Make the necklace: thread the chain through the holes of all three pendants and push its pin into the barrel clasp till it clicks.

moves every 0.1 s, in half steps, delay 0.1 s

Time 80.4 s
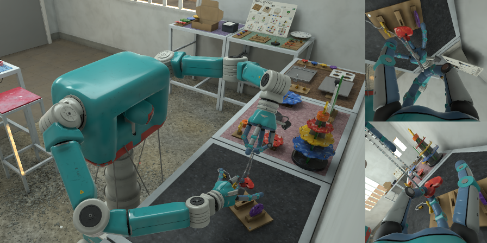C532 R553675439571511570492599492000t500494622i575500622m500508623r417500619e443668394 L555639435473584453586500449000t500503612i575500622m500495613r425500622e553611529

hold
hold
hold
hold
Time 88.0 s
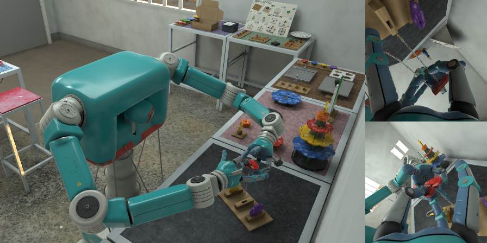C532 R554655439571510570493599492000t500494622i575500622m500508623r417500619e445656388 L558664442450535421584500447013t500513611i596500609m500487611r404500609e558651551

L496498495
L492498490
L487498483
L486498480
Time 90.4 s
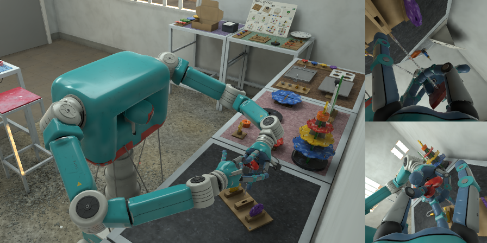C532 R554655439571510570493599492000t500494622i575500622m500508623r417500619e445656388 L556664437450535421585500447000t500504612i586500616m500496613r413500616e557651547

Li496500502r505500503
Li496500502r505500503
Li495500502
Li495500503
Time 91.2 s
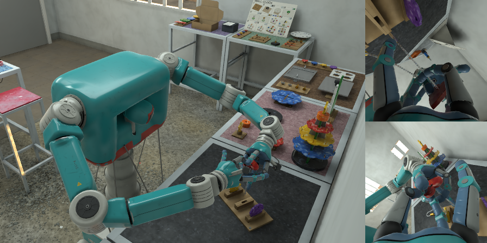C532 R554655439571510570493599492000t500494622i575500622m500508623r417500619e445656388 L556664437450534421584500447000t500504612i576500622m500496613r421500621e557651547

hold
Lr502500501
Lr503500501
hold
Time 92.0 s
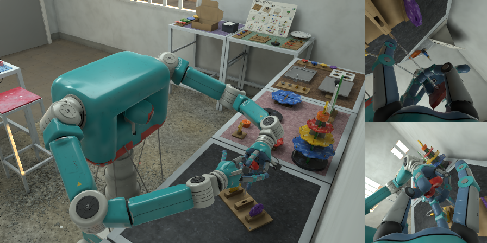C532 R554655439571510570493599492000t500494622i575500622m500508623r417500619e445656388 L556664437450535421584500446000t500504612i575500621m500496613r425500622e557651547

L514498516
R497496501497500501500 L521500522
R497498501491498499500 L527500526
R500500500485496498500 L532500529502498501500
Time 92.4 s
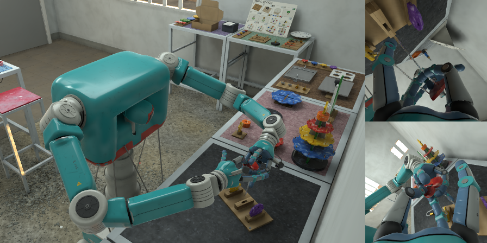C532 R554655439570512570493599490000t500494622i575500622m500508623r417500619e445655388 L560665441450535421584500446000t500504612i575500621m500496613r425500622e558651550

R500504500478492498500 L534500525503494499500
R497506501469490497500 L531500522503492499500
R497506501464490497500e513452489 L527498517503490499500
R499506502464490497500 L526496511506486499500
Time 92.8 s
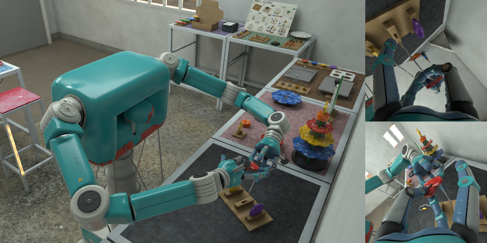C532 R554657439566526570496595469000t500494622i575500622m500508623r417500619e448648386 L568665445455536419587501452000t500504612i575500621m500496613r425500622e559651554

R499504502464490497500 L525498506508484498500
R497506501464490497500 L524496503507482500500
R497506501464488497500 L521496504506482499500
R499506502463488499500 L521496504507482497500
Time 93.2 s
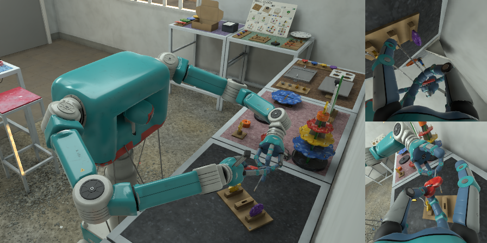C532 R553659439561542567502583445000t500494622i575500622m500508623r417500619e450639386 L573666446465541416593503463000t500504612i575500621m500496613r425500622e560648557

R499504502464490497500 L522496502508482498500
R499506502464490497500 L522496502507482500500
R499506502464490497500 L522496502506484499500
R498506503464490497500 L521496504507484497500
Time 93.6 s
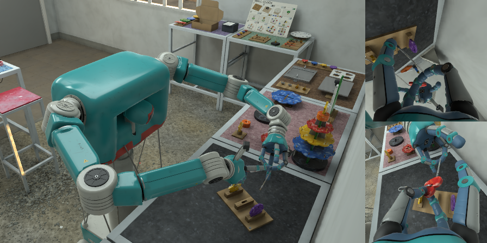C532 R554662439558558557509565425000t500494622i575500622m500508623r417500619e454632387 L579666446477546414597503476000t500504612i575500621m500496613r425500622e561644559

R498506503464490497500 L521496504508482498500
R498506503464490497500 L522496502507482500500
R498506503464488497500 L522498502506482499500
R499506502464488497500 L521498504506484499500
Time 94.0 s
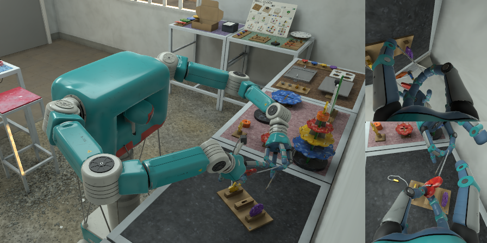C532 R553664439555570545517543411000t500494622i575500622m500508623r417500619e457625389 L584666447489551415599504489000t500504612i575500621m500496613r425500622e562640560

R498506503464490497500t500515490m500478485 L518498502506484499500
R498506503464490497500 L518500502507484500500
R498506503464490497500 L520498503506486499500
R498508503464490497500 L520500503506486499500
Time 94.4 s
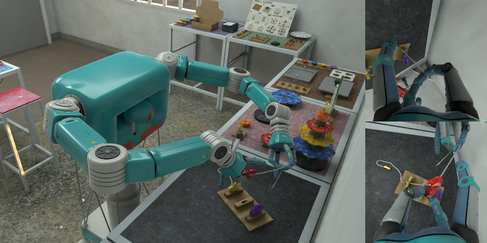C532 R553666439554579529526517405000t500494622i575500622m500508623r417500619e460619391 L588667447498555416600504500000t500504612i575500621m500496613r425500622e563636560

R498510503464490497500 L518500502506486499500
R496512502464488497500e517474518 L518498502506486499500
R496518502464488497500 L517500503507486497500
R498524503464490497500 L517500503506484499500
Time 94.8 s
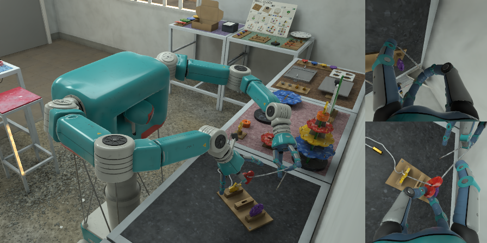C532 R553670439555583511534490406000t500494622i575500622m500508623r417500619e463614395 L593668447508558419599502511000t500504612i575500621m500496613r425500622e563633559

R498528503466490498500 L518500502506484499500
R498528503467490496500 L518500502506486499500
R498530503467490496500 L516500500507486500500
R498532503472492497500 L516498500506488499500
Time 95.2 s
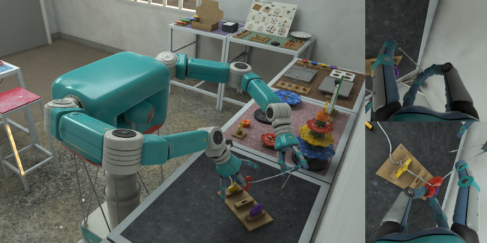C532 R553677439556582494540466415000t500494622i575500622m500508623r417500619e468613400 L597668448517562423597501522000t500504612i575500621m500496613r425500622e563629557

R496534502480494497500 L512498500506490499500
R496534502488496500500e509516508 L506498501503490499500
R497528501e509514508 L498498499503492499500
R499522502e506508506 L491498499
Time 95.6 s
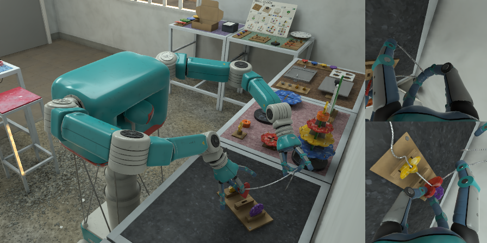C532 R553685439557581487542458420000t500494622i575500622m500508623r417500619e470616402 L599669447523564427596500530000t500504612i575500621m500496613r425500622e563627555

R499514502e502508501 L483500497501498498500
L477496495
R496502502 L473496495
R497500505 L473494495
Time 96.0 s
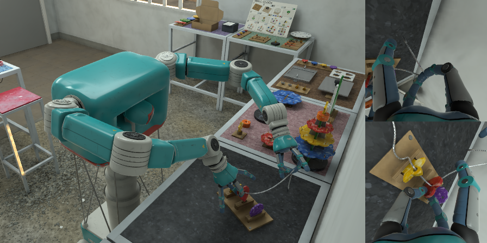C532 R553687439557581487542458420000t500494622i575500622m500508623r417500619e471617402 L594669446524564427595499530000t500504612i575500621m500496613r425500622e563626555

L475498494
R497500505 L480498495
R497500505 L485498498e499490497
R496500502502500501500 L491496499e499490497
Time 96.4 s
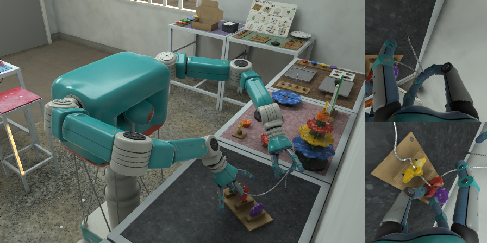C532 R553688439557581487542458420000t500494622i575500622m500508623r417500619e471618403 L591669445524564427595499530000t500504612i575500621m500496613r425500622e563625555

R499498497515500507500 L496496500e499496502
R502496492525500513500 L496498500e500504500
R504494493520500510500
R501494498
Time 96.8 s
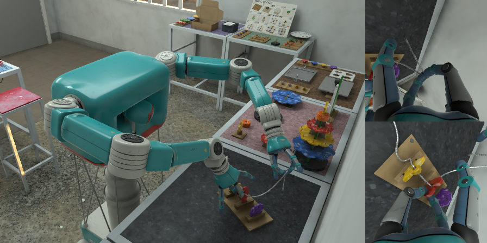C532 R553688439552585498544471415000t500494622i575500622m500508623r417500619e469619401 L590669445524564427595499530000t500504612i575500621m500496613r425500622e563625555

hold
hold
hold
hold
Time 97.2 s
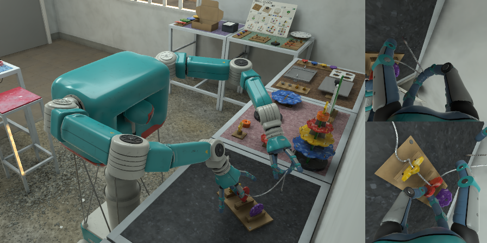C532 R553688438552586498545472415000t500494622i575500622m500508623r417500619e469619400 L590669445524564427595499530000t500504612i575500621m500496613r425500622e563625555

R501498494513500506500
R505498489527500514500
R506500487530500516500
R504500490525500513500
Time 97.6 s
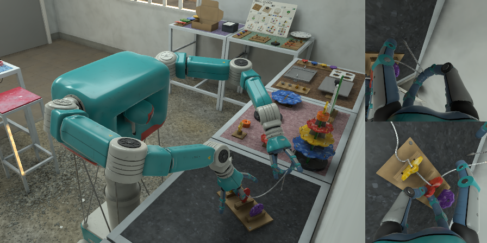C532 R554688437544589514546491412000t500494622i575500622m500508623r417500619e468622399 L590669445524564427595499530000t500504612i575500621m500496613r425500622e563625555

R502504492518500509500
R501504494513500506500
R501502498
R500498500502500501500t500511493m500483489r499500499
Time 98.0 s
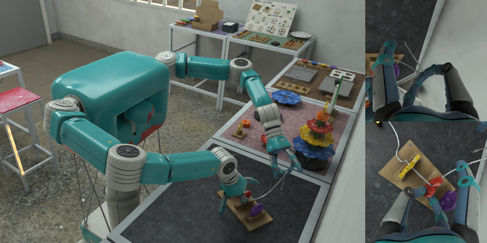C532 R554689436540589521547500412000t500494622i575500622m500508623r417500619e468626398 L590669445524564427595499530000t500504612i575500621m500496613r425500622e563625555

Rt500504498m500494497
Rt500499500m500501500r499500500
Rt500498500m500502500
Rt500497500m500503500
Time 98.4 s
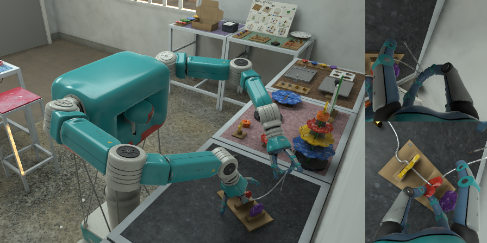C532 R554689436540589521547500412004t500492623i575500622m500510623r418500620e468626398 L590669445524564427595499530000t500504612i575500621m500496613r425500622e563625555

Rt500496499m500504499
Rt500491500i510500495m500508500r493500495
Ri514500492m500506500r491500494
Rr492500494
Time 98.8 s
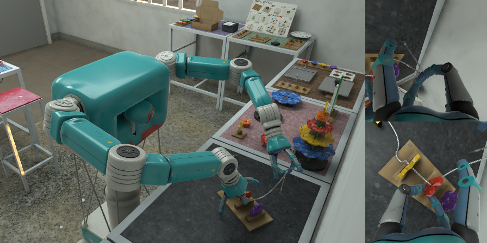C532 R554689436540589521547500412018t500484623i583500618m500516623r412500616e468626398 L590669445524564427595499530000t500504612i575500621m500496613r425500622e563625555

Ri510500493r492500494
Ri507500495
Ri505500496m500501500r496500496
Ri504500497
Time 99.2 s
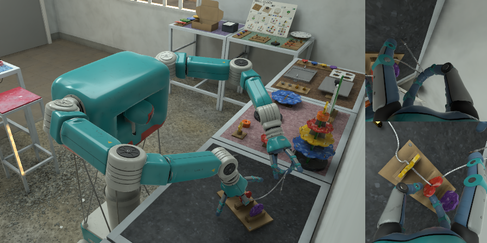C532 R554689436540589521547500412022t500482623i592500611m500517623r405500610e468626398 L590669445524564427595499530000t500504612i575500621m500496613r425500622e563625555

Ri503500498
R497496501
R496490500i501500499
R492482498
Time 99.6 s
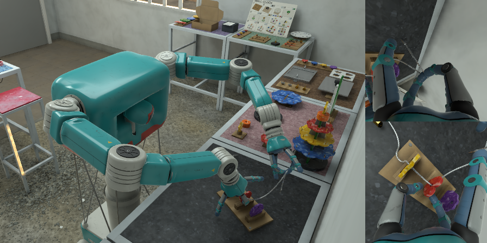C532 R554689436540589521547500412022t500482623i596500609m500518623r404500608e467625398 L590669445524564427595499530000t500504612i575500621m500496613r425500622e563625555

R485470493
R484460488
R493462477
R503470464
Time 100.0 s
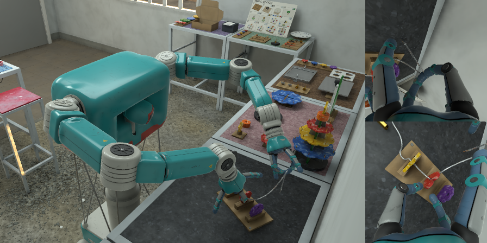C532 R552682433540589521547500412022t500482623i596500609m500518623r404500608e464622395 L590669445524564427595499530000t500504612i575500621m500496613r425500622e563625555

R513482452501500498500
R522490445
R518494455
R512494472
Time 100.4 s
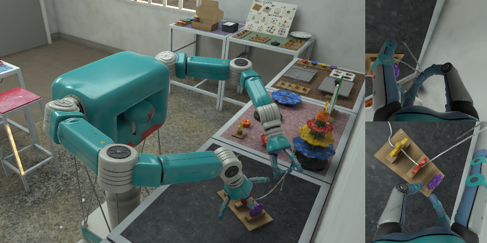C532 R556680422541589522547500412022t500482623i596500608m500518623r404500608e464623395 L590669445524564427595499530000t500504612i575500621m500496613r425500622e563625555

R504496486
hold
hold
hold
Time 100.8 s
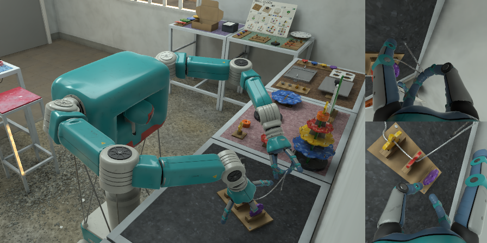C532 R556679420541589522547500412022t500482623i596500608m500518623r404500608e464624395 L590669445524564427595499530000t500504612i575500621m500496613r425500622e563625555

hold
hold
hold
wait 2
R501502503
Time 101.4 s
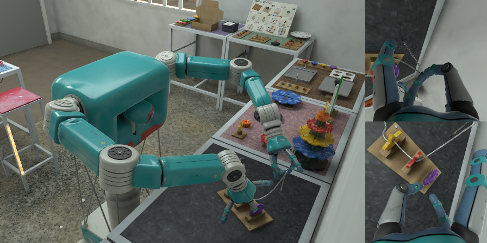C532 R556679420541589522547500412022t500482623i596500608m500518623r404500608e464624395 L590669445524564427595499530000t500504612i575500621m500496613r425500622e563625555

R505508503
R510516506
R514522508
R514524508e514512516
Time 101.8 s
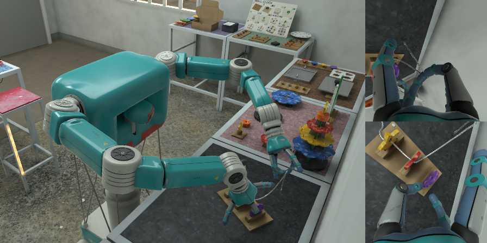C532 R559683421541589522547500412022t500482623i596500608m500518623r404500608e466626397 L590669445524564427595499530000t500504612i575500621m500496613r425500622e563625555

R511524509e512510515
R510516506
R506510506
hold
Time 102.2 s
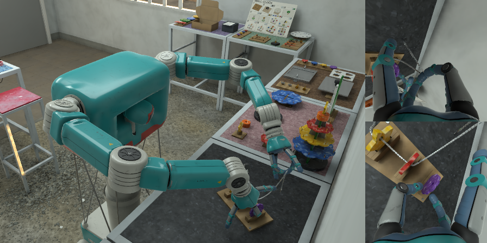C532 R561688423541589522547500412022t500482623i596500608m500518623r404500608e469628400 L590669445524564427595499530000t500504612i575500621m500496613r425500622e563625555

R499500502
hold
Rt500504500m500497500
Rt500505500m500496500
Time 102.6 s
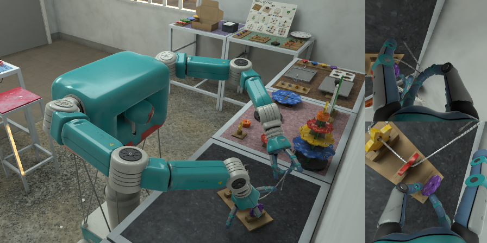C532 R561688423541589522547500412019t500484623i596500608m500517623r404500608e469629400 L590669445524564427595499530000t500504612i575500621m500496613r425500622e563625555

Rt500505500m500496500
Rt500505500m500496500
Rt500505500m500496500
Rt500505500m500496500
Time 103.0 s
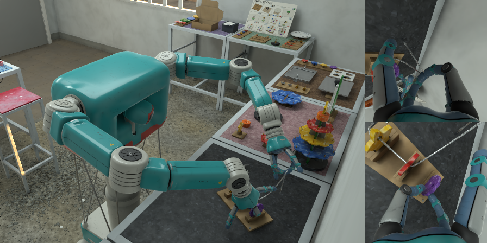C532 R561688423541589522547500412010t500490623i596500608m500513623r404500608e469629400 L590669445524564427595499530000t500504612i575500621m500496613r425500622e563625555

Rt500505500m500495500
Rt500505500m500495500
Rt500502500m500498500
Rt500506496i499500501m500491495r500500501
